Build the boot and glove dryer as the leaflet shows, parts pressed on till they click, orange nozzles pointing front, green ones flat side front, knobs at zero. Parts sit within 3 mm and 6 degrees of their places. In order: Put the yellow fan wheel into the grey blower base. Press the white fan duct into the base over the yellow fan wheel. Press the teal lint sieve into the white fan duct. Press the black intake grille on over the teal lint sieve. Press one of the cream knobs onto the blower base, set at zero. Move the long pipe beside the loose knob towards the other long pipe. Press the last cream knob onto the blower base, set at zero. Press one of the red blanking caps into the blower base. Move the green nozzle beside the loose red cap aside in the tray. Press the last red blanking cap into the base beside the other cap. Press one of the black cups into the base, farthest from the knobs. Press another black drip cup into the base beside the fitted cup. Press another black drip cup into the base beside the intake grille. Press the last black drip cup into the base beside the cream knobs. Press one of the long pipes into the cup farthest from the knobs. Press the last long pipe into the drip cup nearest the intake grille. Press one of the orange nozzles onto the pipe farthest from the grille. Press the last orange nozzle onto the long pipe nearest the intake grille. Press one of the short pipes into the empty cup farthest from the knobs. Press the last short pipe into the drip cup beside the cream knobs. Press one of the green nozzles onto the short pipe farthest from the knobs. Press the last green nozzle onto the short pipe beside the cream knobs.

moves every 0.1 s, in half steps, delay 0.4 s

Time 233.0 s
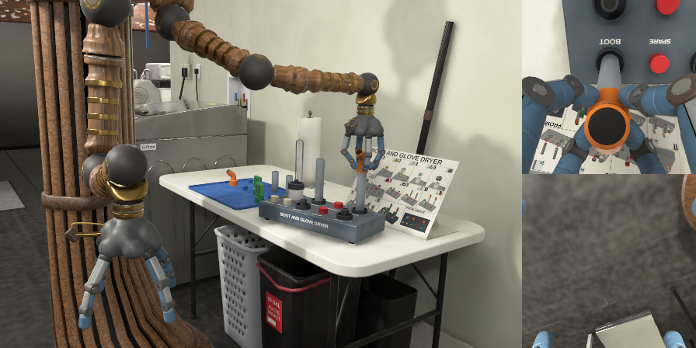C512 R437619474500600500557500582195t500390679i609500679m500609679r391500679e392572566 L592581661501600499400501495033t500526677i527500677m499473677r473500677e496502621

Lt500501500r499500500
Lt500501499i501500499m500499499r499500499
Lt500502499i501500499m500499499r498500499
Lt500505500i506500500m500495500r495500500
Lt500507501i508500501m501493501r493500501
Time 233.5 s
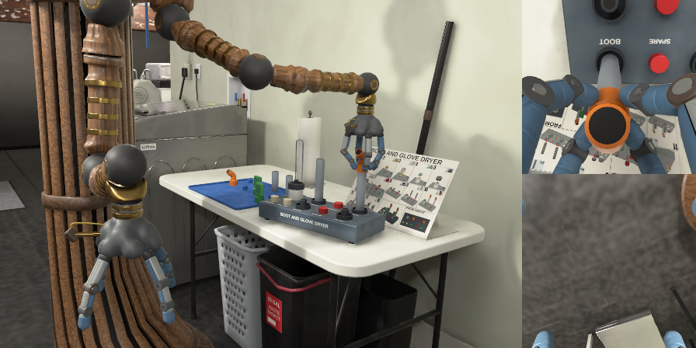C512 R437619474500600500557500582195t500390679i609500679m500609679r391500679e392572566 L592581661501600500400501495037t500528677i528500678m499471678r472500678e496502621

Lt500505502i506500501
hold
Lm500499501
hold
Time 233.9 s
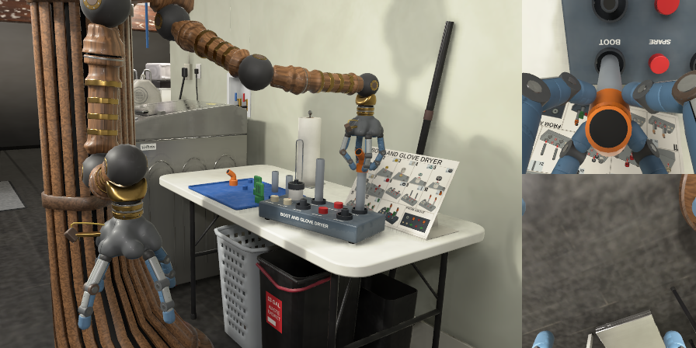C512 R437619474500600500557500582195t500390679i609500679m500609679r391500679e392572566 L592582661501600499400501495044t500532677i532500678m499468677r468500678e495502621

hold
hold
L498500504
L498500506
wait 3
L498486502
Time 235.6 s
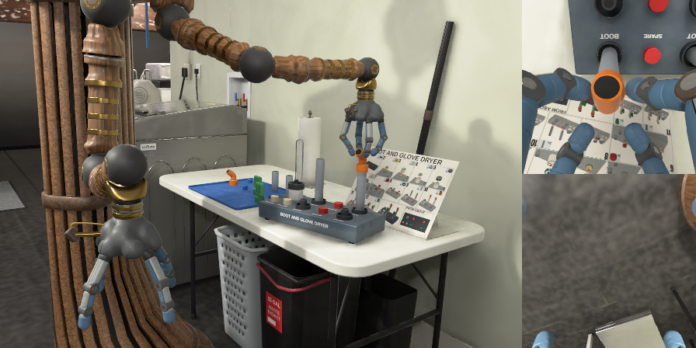C512 R437619474500600500557500582195t500390679i609500679m500609679r391500679e392572566 L591566662501600499400501495052t500536679i536500678m500464679r464500678e496495618

L455506563500502500500e498518504
L444522576500502500500e496526506
L437530583500502502500
L437530585502504502500
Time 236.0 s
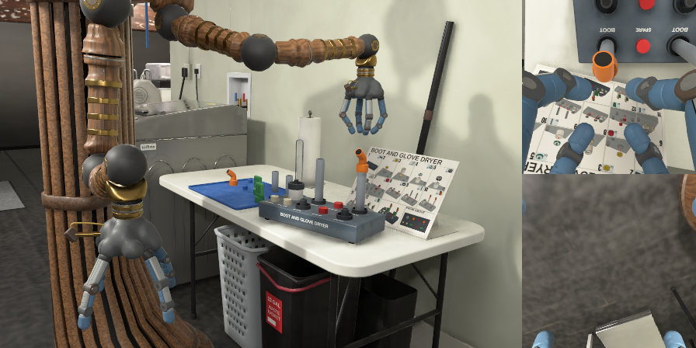C512 R437619474500600500557500582195t500390679i609500679m500609679r391500679e392572566 L590549664501600499400501496052t500536679i536500678m500464679r464500678e497487616

L437530585
L437530585500502500500
L437530585500504500500e506532525
L437532585e510528527
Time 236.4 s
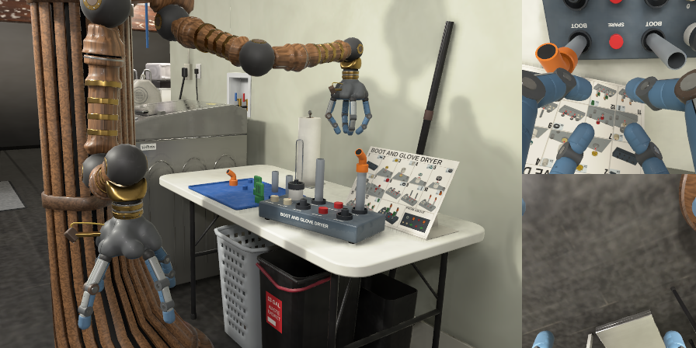C512 R437619474500600500557500582195t500390679i609500679m500609679r391500679e392572566 L578552679501600499400501497052t500536679i536500678m500464679r464500678e496492616

L437532587502502502500e510532531
L437530585502504502500e511532535
L437530585
L437530585500502500500
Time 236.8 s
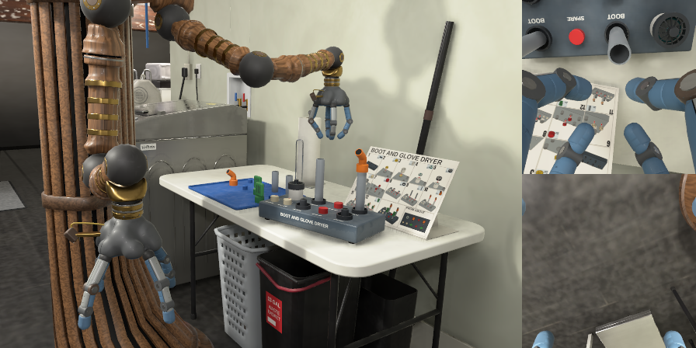C512 R437619474500600500557500582195t500390679i609500679m500609679r391500679e392572566 L565559697501600499400501500052t500536679i536500678m500464679r464500678e496500620

L437530585500502500500
L437530585500504500500
L435532585e514532551
L437530585500502502500e514530553
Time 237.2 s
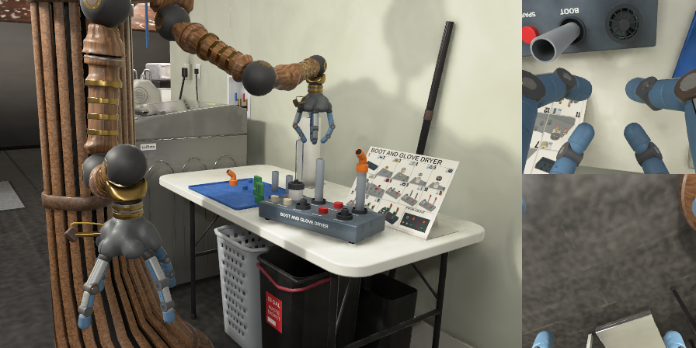C512 R437619474500600500557500582195t500390679i609500679m500609679r391500679e392572566 L551566716501600500400501503052t500536679i536500678m500464679r464500678e498507628

L437530585500502500500e513530559
L437530585502504500500e509532561
L437530585e507532563
L435532585502502500500e507532567
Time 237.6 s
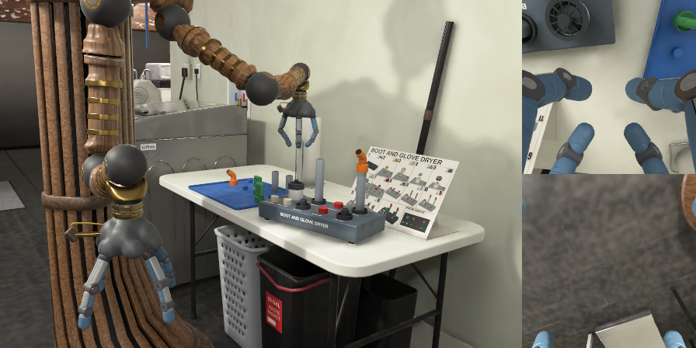C512 R437619474500600500557500582195t500390679i609500679m500609679r391500679e392572566 L538573734501600499400501505052t500536679i536500678m500464679r464500678e501515639

L437532583500504500500
L437530583
L437528585502502500500
L437530583502502500500e496526574
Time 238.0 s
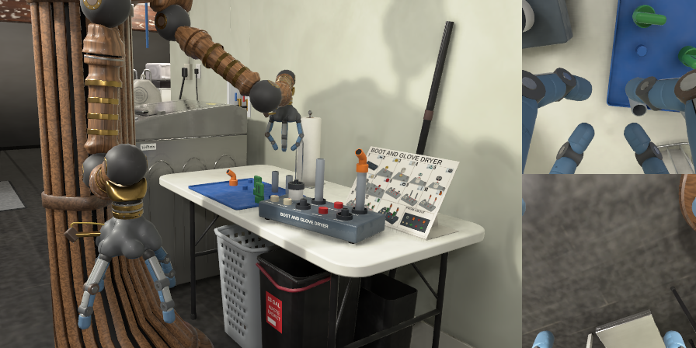C512 R437619474500600500557500582195t500390679i609500679m500609679r391500679e392572566 L524579753500600500400500507052t500536679i536500678m500464679r464500678e504522653

L437530583502504498500e496522576
L435530583e494520578
L435530583502502500500e490520579
L437530583502504500500e485520581
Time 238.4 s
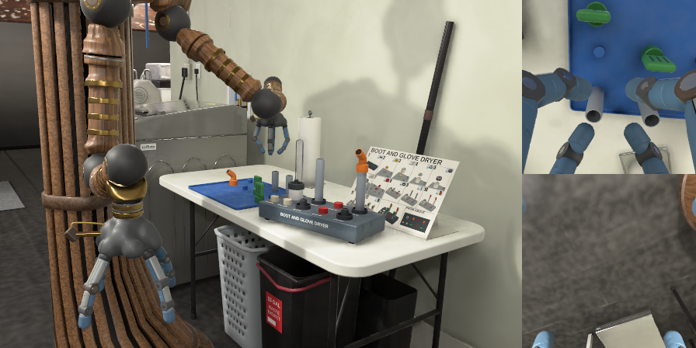C512 R437619474500600500557500582195t500390679i609500679m500609679r391500679e392572566 L511586772500600499400500510052t500536679i536500678m500464679r464500678e504529670

L437530583e481518581
L437528581502502500500e479514581
L437528581502502498500e477510580
L435530583502504498500e475508580
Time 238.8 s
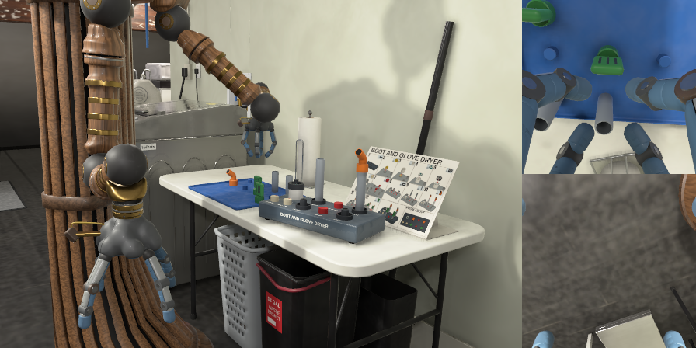C512 R437619474500600500557500582195t500390679i609500679m500609679r391500679e392572566 L497593790500600499401500512052t500536679i536500678m500464679r464500678e503534688

L435530583e473506580
L439528579504502500500e472504578
L446528570504502500500e471502566
L457526557e474500554
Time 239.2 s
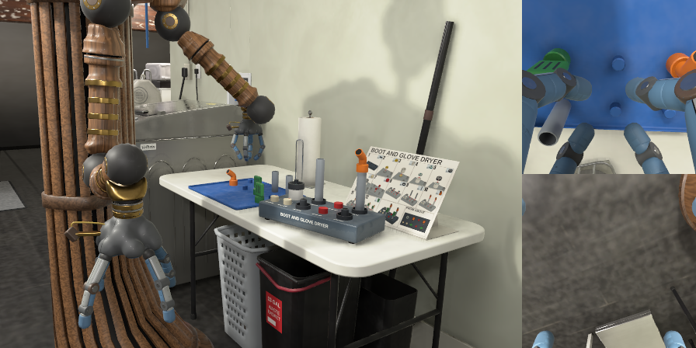C512 R437619475500600500557500582195t500390679i609500679m500609679r391500679e392572566 L484600808500600499401500515052t500536679i536500678m500464679r464500678e499537707

L471524540504502498500
L484518521
L493510507502500500500
hold
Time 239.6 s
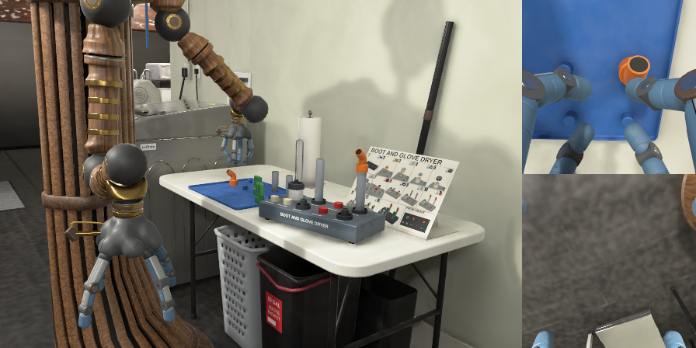C512 R437619475500600500557500582195t500390679i609500679m500609679r391500679e393572566 L470607826500600499401500517052t500536679i536500678m500464679r464500678e493537725

hold
hold
hold
hold
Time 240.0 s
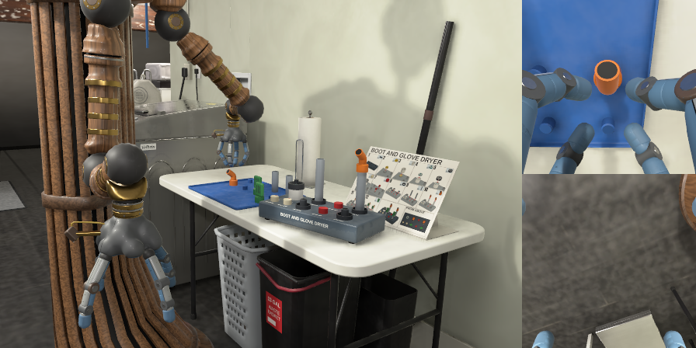C512 R437619475500600500557500582195t500390679i609500679m500609679r391500679e393572566 L466612832500600499402501518052t500536679i536500678m500464679r464500678e489538731

L498496498
L498496496
hold
hold
hold
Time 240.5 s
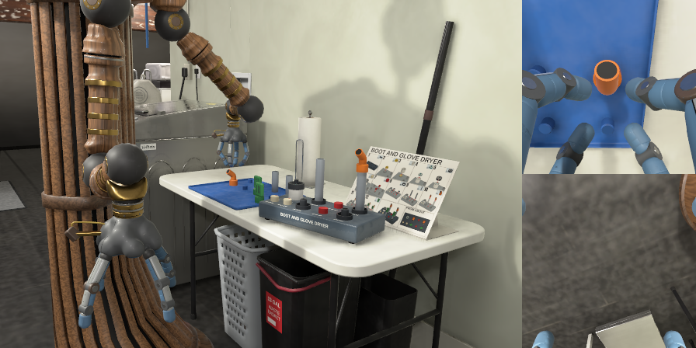C512 R437619475500600500557500582195t500390679i609500679m500609679r391500679e392572566 L466612832500600500402500518052t500536679i536500678m500464679r464500678e489538731

L498520498
L500542498
L498558498e488512497
L498564498e486512499
L498564500e482514499
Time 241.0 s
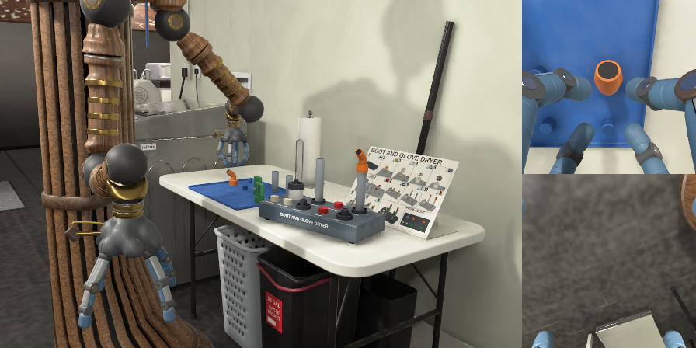C512 R437619475500600500557500582195t500390679i609500679m500609679r391500679e392572566 L466612831500600500402500518052t500536679i536500678m500464679r464500678e489538731

L498558500502500500500e484514501
L498542498
L498524498
L498510498
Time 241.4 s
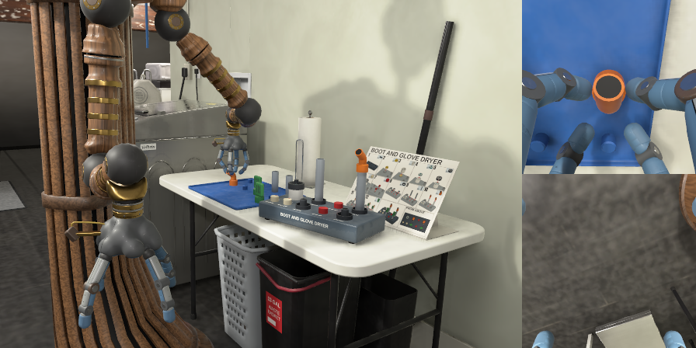C512 R437619475500600500557500582195t500390679i609500679m500609679r391500679e392572566 L467624831500600499402500518052t500536679i536500678m500464679r464500678e486540731

hold
hold
Lt500498500i498500500m500503500r502500500
Lt500492500i493500500m500509500r507500500
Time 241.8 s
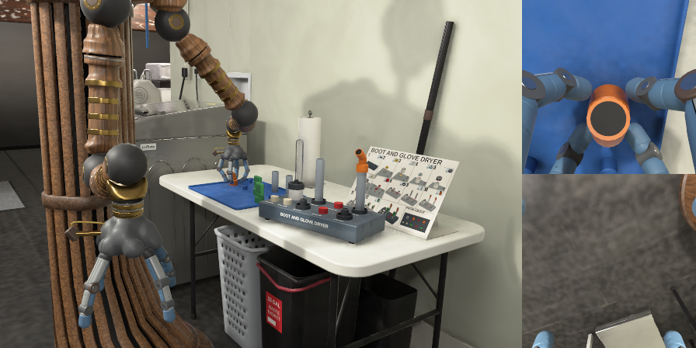C512 R437619475500600500557500582195t500390679i609500679m500609679r391500679e393572566 L467634831500600500402500518052t500536679i536500678m500464679r464500678e483543731

Lt500493500i490500500m500506499r510500500
Lt500495500i496500500m500506499r504500500
Lt500496500i496500500m500504500r505500500
Lt500495498i493500497m500508497r507500497
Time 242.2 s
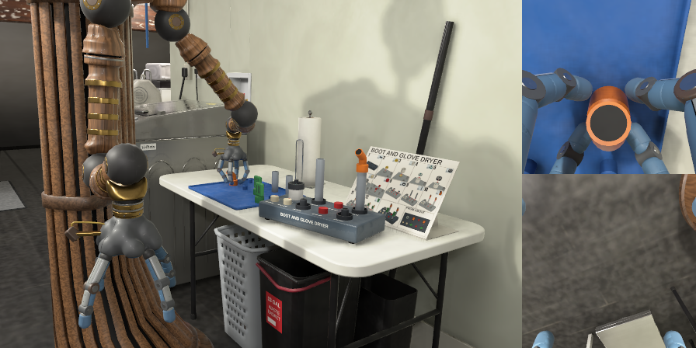C512 R437619475500600500557500582195t500390679i609500679m500609679r391500679e393572566 L467635831500600500402500518050t500535679i535500678m500465679r465500678e483543731

Lt500485492i478500488m500523488r522500488
Lt500476486i466500479m500534478r533500479
Lt500478487i469500481m500532480r531500481
Lt500478487i468500481m500533480r532500481
Lt500477486i467500479m500534478r533499479
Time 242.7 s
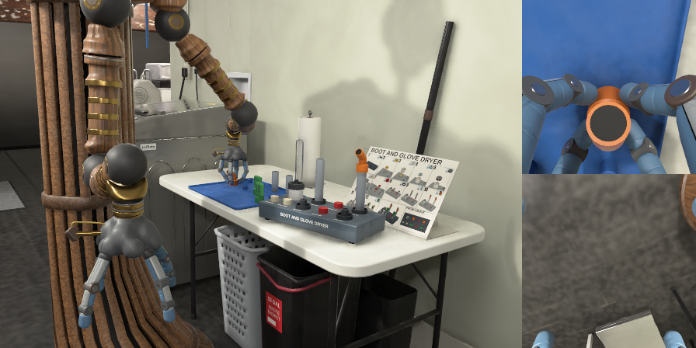C512 R437619475500600500557500582195t500390679i609500679m500609679r391500679e393572566 L467635831500600500402500518036t500528679i528500678m500472679r472500679e483543731

Li466500479m501535478
Li466500478r534500478
L498496500t500476486i465500478m500536477
L498484500t500476485
L498470498m500536476
L500448496
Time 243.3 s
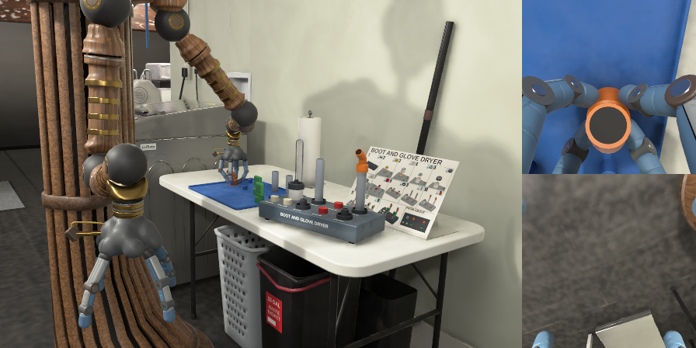C512 R437619475500600500557500582195t500390679i609500679m500609679r391500679e393572566 L467635831500600500402500518034t500526678i527500677m500473678r473500677e483543731

L505430490e525484490
L516430473e532484474
L530442454500498500500
L542454433498496500500
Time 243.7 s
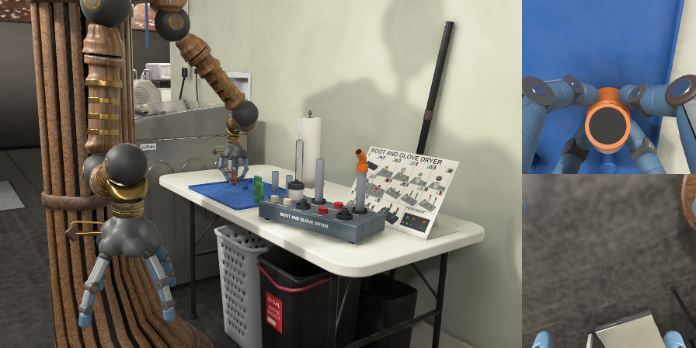C512 R437619475500600500557500582195t500390679i609500679m500609679r391500679e393572566 L466630831500600500402500518034t500526678i527499677m499473678r473500677e484543730

L551460418498496500500
L555464412498496500500e531496412
L555466412498496500500e533490412
L557466412498496502500e527488414
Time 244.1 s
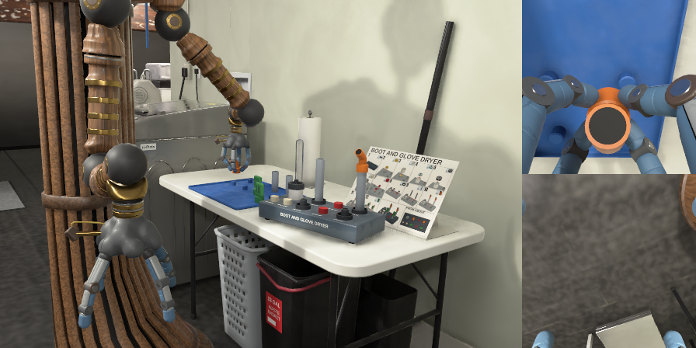C512 R437619475500600500557500582195t500390679i609500679m500609679r391500679e392572566 L471617824500600501401500516034t500526677i527499677m499473678r473500677e490541723

L557464410496496502500e523486414
L557464410496496500500e521482415
L555466412498496500500i465501477m501536476r535499477e519480415
L557466412498496500500e517476415
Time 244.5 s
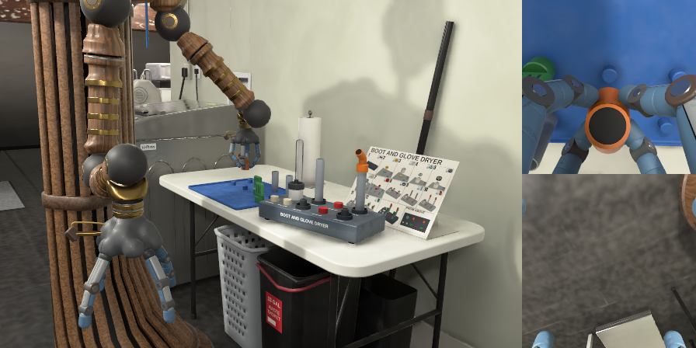C512 R437619475500600500557500582195t500390679i609500679m500609679r391500679e392572566 L483609805500600502401500513033t500526677i527499677m499473678r473500677e496540704

L557466412496496500500e513472417
L557466412496496502500e509470418
L555466412498496502500e507468418
L557466412498496500500e505466418
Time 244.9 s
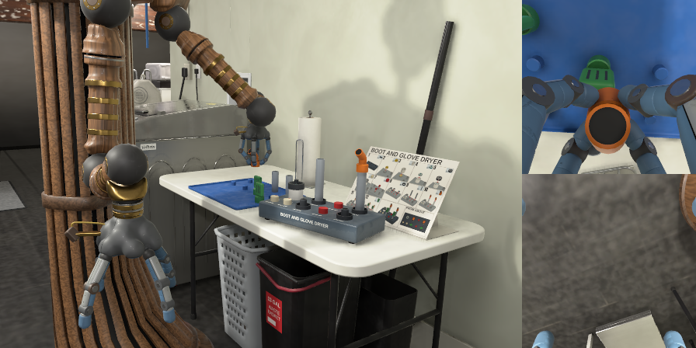C512 R437619475500600500557500582195t500390679i609500679m500609679r391500679e392572566 L496601786500600501400500510033t500526677i527500677m500473678r473500677e500537684

L557464412498496500500e500464420
L555464412e498464424
L557466414498496500500e494464425
L557466414e492462429
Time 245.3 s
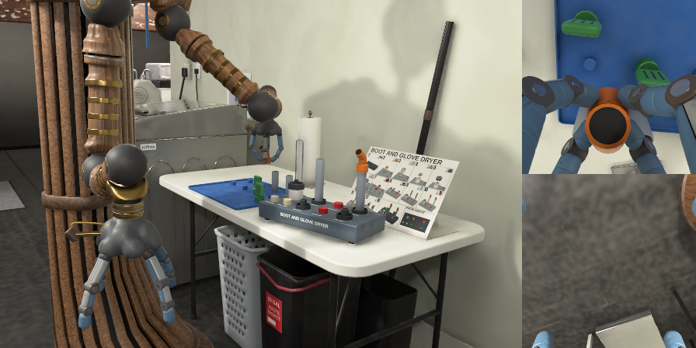C512 R437619474500600500557500582195t500390679i609500679m500609679r391500679e392572566 L508594767500600501400500507033t500526677i527500677m500473678r474500677e502531665

L555466414498496500500e489460433
L555466414498496500500e489458435
L555466414498496500500
L555466416498496502500
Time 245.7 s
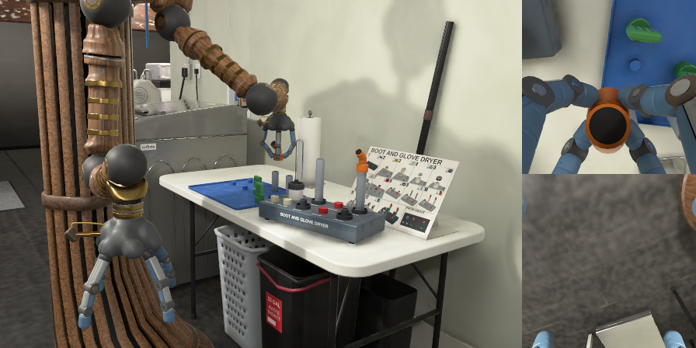C512 R437619474500600500557500582195t500390679i609500679m500609679r391500679e392572566 L521586748500600501400500503033t500526677i527500677m500473678r474500677e500524648

L555466416498496502500
L555466416500496500500
L555466416500496498500e484460453
L557470414498496500500e487456457
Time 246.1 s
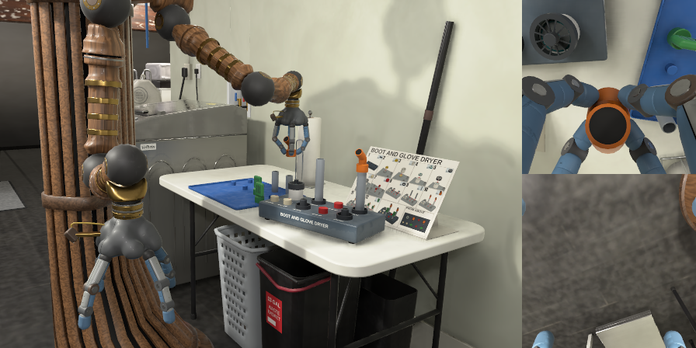C512 R437619474500600500557500582195t500390679i609500679m500609679r391500679e392572566 L534579728500600500400500500033t500526677i527500677m500473678r474500677e497515632

L555478416498496500500e485466465
L550492426e484478473
L541504437498498500500e488486479
L527512458e491496489
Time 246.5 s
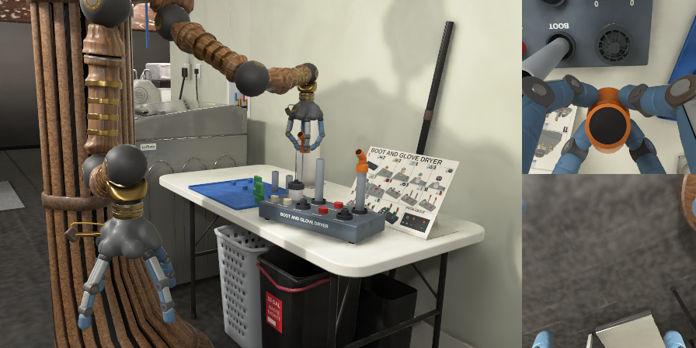C512 R437619474500600500557500582195t500390679i609500679m500609679r391500679e392572566 L546572709500600501400500497033t500526677i527500677m500473678r474500677e493507621

L514516477m501537476r534500479e492504495
L505512492e496502498
hold
hold
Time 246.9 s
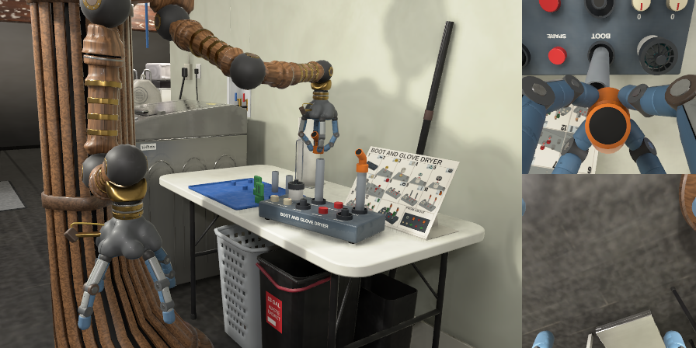C512 R437619474500600500557500582195t500390679i609500679m500609679r391500679e392572566 L557571693500600500400500495033t500526677i527500677m500473678r474500677e489501614

hold
hold
hold
L499500508
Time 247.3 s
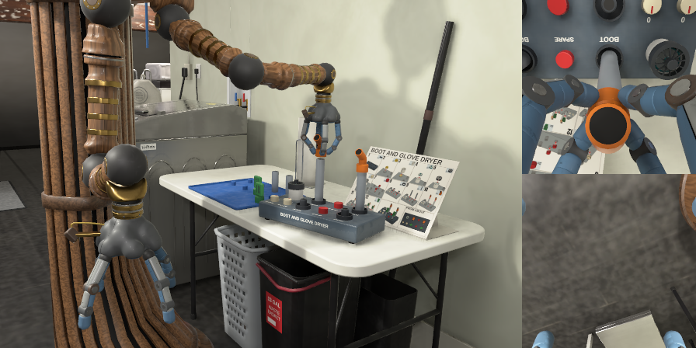C512 R437619474500600500557500582195t500390679i609500679m500609679r391500679e392572566 L558573691500600500400500495033t500526677i527500677m500473678r474500677e488502614

hold
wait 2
L496504502502500500500
L496508502504502500500
L498514502
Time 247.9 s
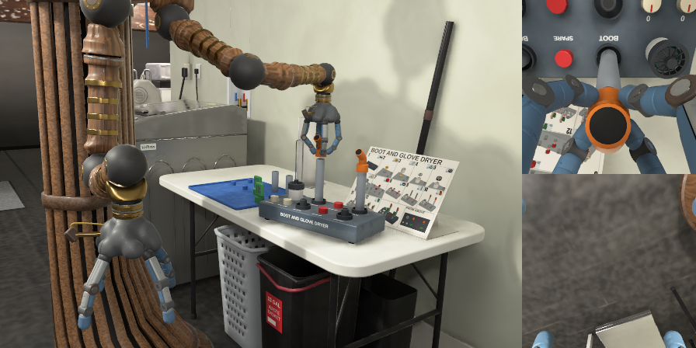C512 R437619474500600500557500582195t500390679i609500679m500609679r391500679e392572566 L558573691500600500400500495033t500526677i527500677m500473678r474500677e489502614

L498520502
L498528502
L498532502
L498534502
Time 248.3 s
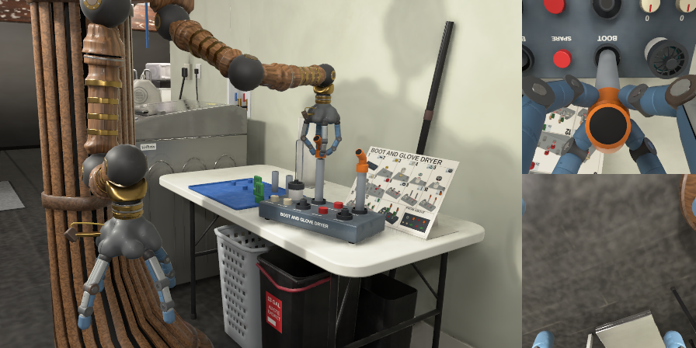C512 R437619474500600500557500582195t500390679i609500679m500609679r391500679e392572566 L558574691500600501400500495033t500526677i527500677m500473678r474500677e488503614

L498536502
L498530504m500536477r535500478
L498520504
L498512504
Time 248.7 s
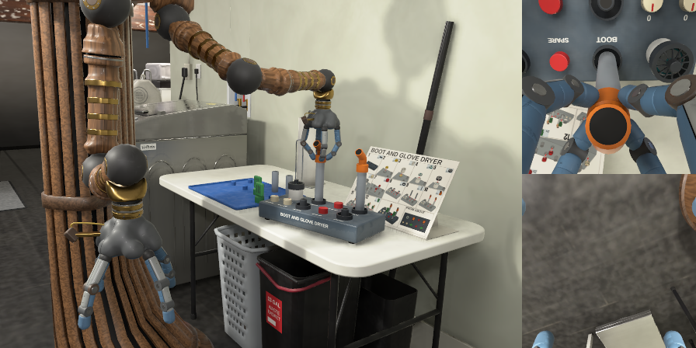C512 R437619474500600500557500582195t500390679i609500679m500609679r391500679e392572566 L558579691500600502400500495033t500526677i527500677m500473678r474500677e487506615

L498504504e502496498
L498502504e500494496
hold
hold
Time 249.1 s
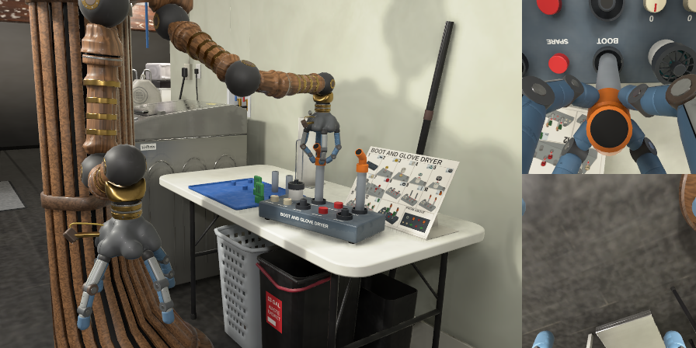C512 R436619474500600500557500582195t500390679i609500679m500609679r391500679e392571566 L558581691500600502400500496033t500526677i526500677m500473677r473500677e487507615

hold
Lt500487493i481500490m500519490r519500490
Lt500500499i499500500m500501500r501500500
Lt500501500i501500500m500499500r499500500
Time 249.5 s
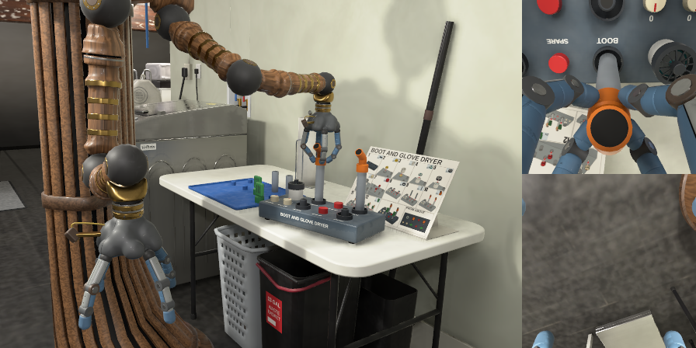C512 R437619474500600500557500582195t500390679i609500679m500609679r391500679e392572566 L558581691500600501400500496033t500526677i526500677m499473677r473500677e487506615

Lt500501500i501500500m500499500r499500500
Lt500501500i501500500m500499500r499500500
Lt500502500i502500500m500498500r498500500
Lt500506500i506500500m500494500r494500500
Lt500507501i507500501m500493501r493499501
Lt500505501i505500501m500495501r495499501
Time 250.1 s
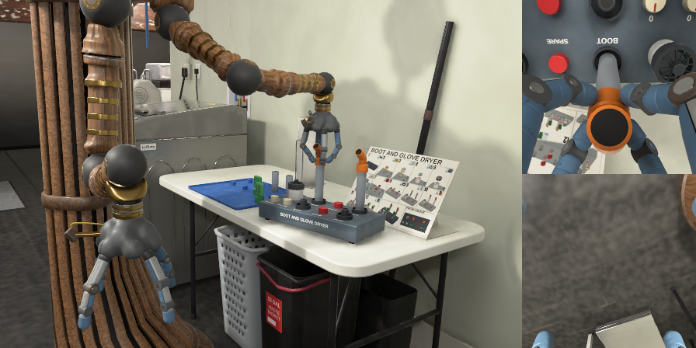C512 R437619474500600500557500582195t500390679i609500679m500609679r391500679e392572566 L558581691500600502400500496038t500528677i529500677m499471678r471501678e487506615

hold
hold
hold
L498486502
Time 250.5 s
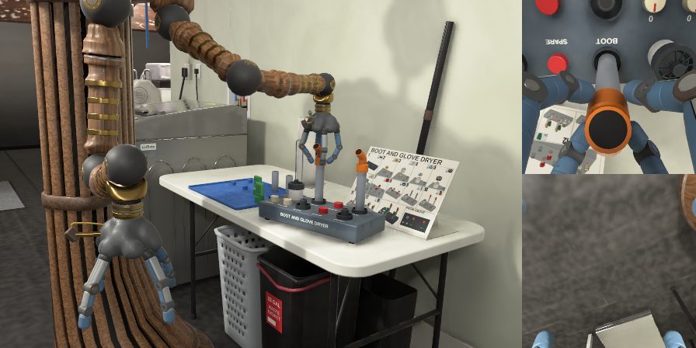C512 R437619474500600500557500582195t500390679i609500679m500609679r391500679e392572566 L558582691500600502400500496049t500534678i534500678m499466678r466500678e487506615

L498472502
L500450502
L500432504
L498414504e515458491
L498404502e517448489
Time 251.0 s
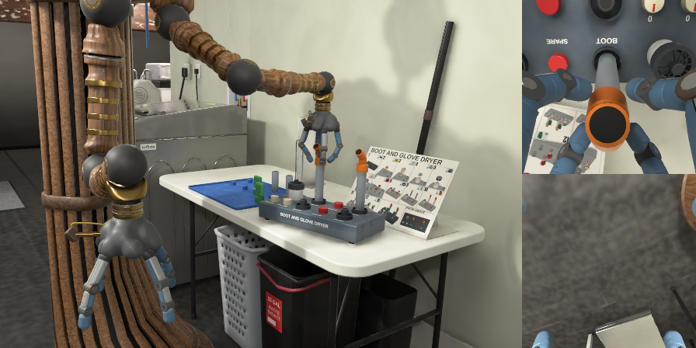C512 R437619474500600500557500582195t500390679i609500679m500609679r391500679e392572566 L558579691500600502400500496052t500536678i536500678m499464679r464500679e487506614

L498406506e519452493
L497420510t500498500i499500500m501503500r502500500e518464499
L494448524500502500500t500496500i496500500m501504500r504500500e518476505
L489478539
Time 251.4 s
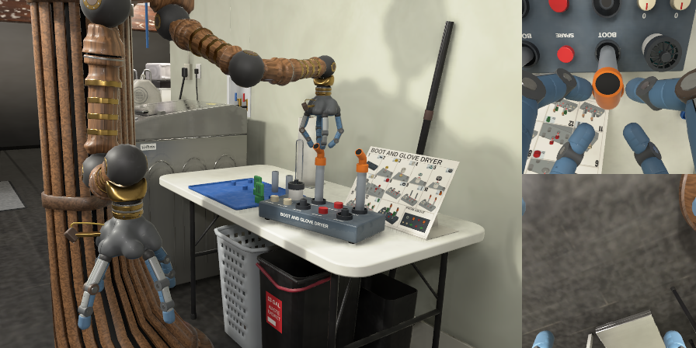C512 R437619474500600500557500582195t500390679i609500679m500609679r391500679e392572566 L558563691500600502400500496052t500536678i536500678m499464679r464500679e489500613

L483510557500504500500t500498499i497500499m500505498r504500498
L478534570502504498500t500491496i487500494m500515493r515500493
L475550580502506498500t500499500i498500499m500503499r503500499
L473556584500506498500t500494498i491500497m500508497r508500497e523538544
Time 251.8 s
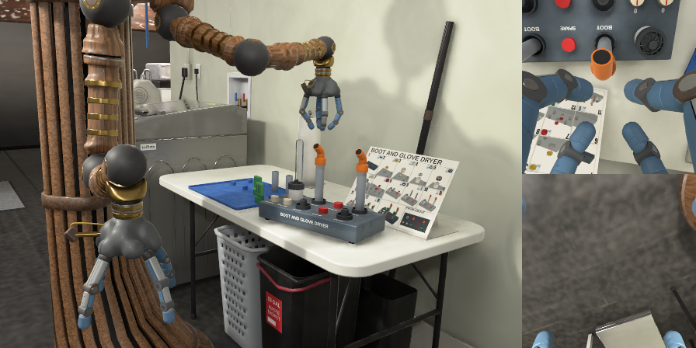C512 R437619474500600500557500582195t500390679i609500679m500609679r391500679e392572566 L557549694501600502400501497047t500533678i534500678m500467679r467500679e492491612

L473558586500506496500t500491496i486500494m500513494r513500494e522536546
L473558586502506496500t500504502i506500503m500493503r493500503e520540550
L473558586502506498500i511500505e518544554
L475558584502506496500e516544555
